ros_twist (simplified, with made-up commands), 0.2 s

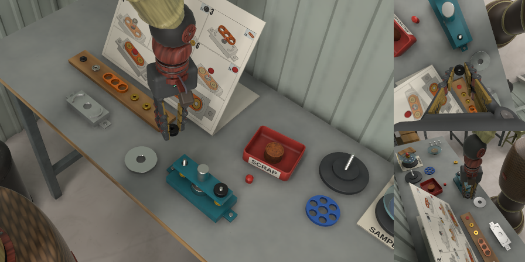R 509 159 94, 0 0 -100, -99 16 0, 27. Camera 176 -401 867, 37 52 -77, 84 -54 4

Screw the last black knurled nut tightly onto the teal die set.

twist: {linear: {x: -0.024, y: -0.100, z: 0.081}, angular: {x: 0.02, y: 0.00, z: 1.97}}
gripper: {position: 0.018}
